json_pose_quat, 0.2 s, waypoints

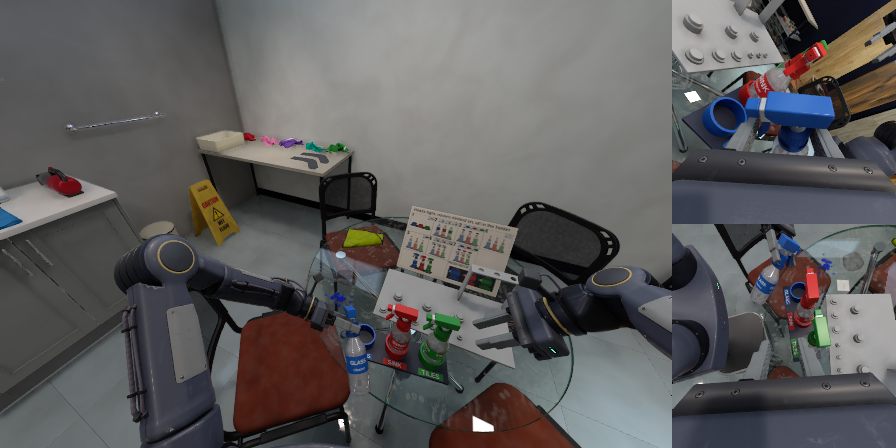R 348 -257 305, 13 57 -81, 98 -21 0, 35. L 422 12 154, -7 -93 -35, -68 -22 70, 64. Base. Camera 60 11 759, 81 11 -57, 13 -99 0
{"right": {"position": [0.348, -0.257, 0.305], "rotation": [0.192, -0.740, -0.597, -0.242], "gripper": 0.035}, "left": {"position": [0.422, 0.012, 0.154], "rotation": [0.539, 0.759, -0.316, 0.181], "gripper": 0.064}, "base": [0.000, 0.000, 0.000]}

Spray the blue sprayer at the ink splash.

{"right": {"rotation": [0.189, -0.743, -0.594, -0.243]}, "left": {"rotation": [0.540, 0.758, -0.317, 0.180], "gripper": 0.063}}
